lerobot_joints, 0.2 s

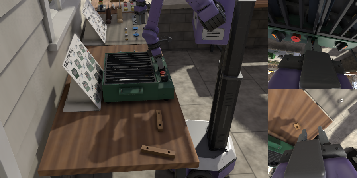R joints 144 52 19 107 -45 -72 77, 480 -350 196, 0 0 -100, -48 -88 0, 42. L joints 142 4 14 130 -2 -35 40, 308 168 120, -29 -5 -96, 19 -98 0, 11. Torso joints 808. Base. Camera 265 1513 814, 12 -84 -53, -99 -13 -2
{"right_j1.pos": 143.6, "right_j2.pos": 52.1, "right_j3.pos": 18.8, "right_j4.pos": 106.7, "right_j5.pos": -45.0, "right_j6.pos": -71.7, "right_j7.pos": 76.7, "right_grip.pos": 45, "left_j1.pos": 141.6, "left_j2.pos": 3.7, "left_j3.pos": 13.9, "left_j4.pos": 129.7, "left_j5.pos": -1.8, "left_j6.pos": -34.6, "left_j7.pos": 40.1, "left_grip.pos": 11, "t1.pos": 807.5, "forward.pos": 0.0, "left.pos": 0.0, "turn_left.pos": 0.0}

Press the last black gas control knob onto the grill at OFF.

{"right_j1.pos": 143.7, "right_j2.pos": 52.1, "right_j3.pos": 18.8, "right_j4.pos": 106.8, "right_j5.pos": -45.1, "right_j6.pos": -71.7, "right_j7.pos": 76.7, "right_grip.pos": 45, "left_j1.pos": 141.9, "left_j2.pos": 3.7, "left_j3.pos": 13.8, "left_j4.pos": 129.8, "left_j5.pos": -1.7, "left_j6.pos": -34.9, "left_j7.pos": 40.2, "left_grip.pos": 0, "t1.pos": 808.0, "forward.pos": 0.0, "left.pos": 0.0, "turn_left.pos": 0.0}
